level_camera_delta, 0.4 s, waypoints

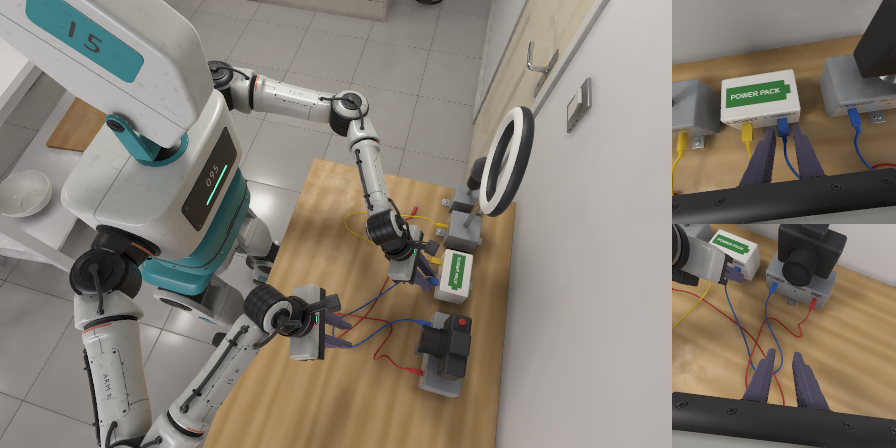R -1 826 157, 47 88 0, -1 0 -100, 28. L 211 922 312, 49 86 -14, -28 0 -96, 27. Base. Camera 1827, -2 89 46, 100 2 0

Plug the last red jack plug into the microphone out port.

R500500500 L489465516500490500500
